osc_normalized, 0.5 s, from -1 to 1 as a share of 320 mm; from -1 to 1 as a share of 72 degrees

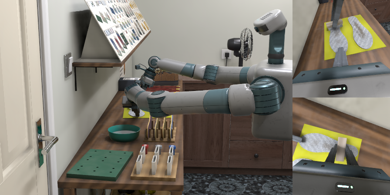R 836 -444 847, 38 21 -90, 46 -89 -1, 33. L 765 -275 835, 21 -75 -63, -97 -26 -1, 0. Base. Camera -57 1879 1446, 33 -92 -22, -94 -34 -1

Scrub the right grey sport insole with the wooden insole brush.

[-0.075, 0.198, 0.003, 0.000, 0.000, 0.000, 1.00, 0.000, -0.001, -0.001, 0.000, 0.000, 0.000, 1.00, 0.000, 0.000, 0.000]
